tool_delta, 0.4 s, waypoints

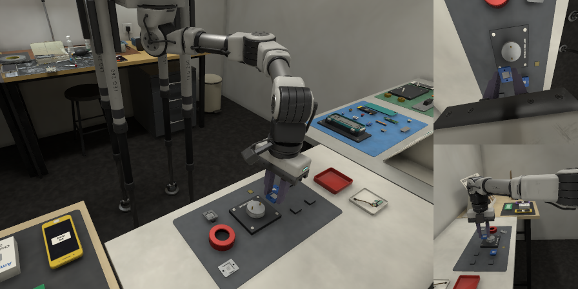R 150 423 463, 1 100 0, -66 0 75, 26. Camera 487, 2 54 84, 100 -4 0

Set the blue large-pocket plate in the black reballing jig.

R535518506500499512492
